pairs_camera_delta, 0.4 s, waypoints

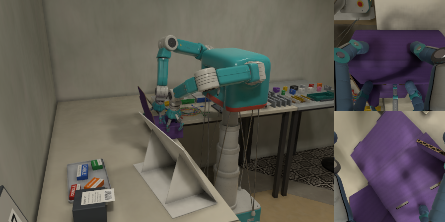R -64 27 1904, -16 67 73, 26 74 -63, 126, tips 0 -86 115, 87 0 114, 0 81 117, -95 0 109. L 30 83 1670, -9 79 61, -48 50 -72, 81, tips 0 46 123, 46 0 123, 0 -48 123, -45 0 123. Base. Camera 1538, -1 -94 -34

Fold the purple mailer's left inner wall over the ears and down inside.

R: position x=+1 y=+7 z=+4 rotation rx=+1.1 ry=+0.4 rz=-0.7 thumb thumb_x=+0 thumb_y=+0 thumb_z=+0 index index_x=-2 index_y=+0 index_z=+1 middle middle_x=+0 middle_y=+6 middle_z=-3 ring ring_x=+8 ring_y=+0 ring_z=+7 | L: position x=+5 y=+20 z=+2 rotation rx=-8.3 ry=+1.4 rz=-2.0 grip=-21 thumb thumb_x=+0 thumb_y=-5 thumb_z=+0 index index_x=-5 index_y=+0 index_z=+0 middle middle_x=+0 middle_y=+5 middle_z=+0 ring ring_x=+5 ring_y=+0 ring_z=+0 | base forward=+0 left=+0 turn_left=+0.0
